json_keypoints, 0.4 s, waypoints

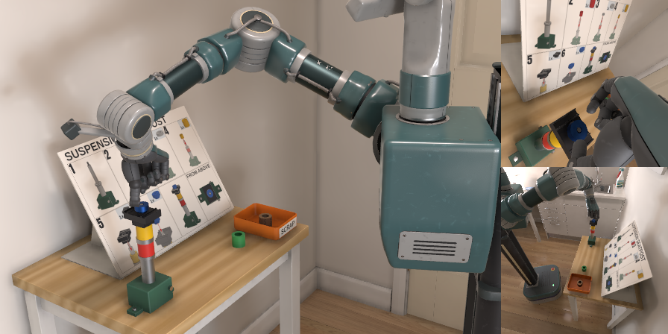R 555 -68 984, 0 0 -100, 13 -99 0, 24, tips 17 20 106, 17 73 108, 6 44 74, -10 40 65, -21 39 58. Base. Camera 136 979 1469, 18 -92 -36, -98 -18 -3
{"arm": {"points": [554.3, -68.1, 1104.2, 552.1, -46.1, 984.2, 557.6, -89.5, 984.1], "thumb": [16.6, 19.8, 106.3], "index": [16.8, 73.2, 107.8], "middle": [6.3, 43.8, 73.8], "ring": [-9.8, 40.1, 65.0], "little": [-21.3, 39.3, 58.5]}, "base": [0.0, 0.0, 0.000]}

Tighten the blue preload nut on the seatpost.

{"arm": {"points": [524.6, -73.6, 1164.2, 520.6, -52.0, 1044.2, 530.2, -94.5, 1044.1], "thumb": [15.9, 19.4, 106.4], "middle": [6.3, 44.0, 74.2], "ring": [-9.9, 40.1, 65.4], "little": [-20.8, 39.0, 59.5]}, "base": [0.4, 0.1, 0.000]}
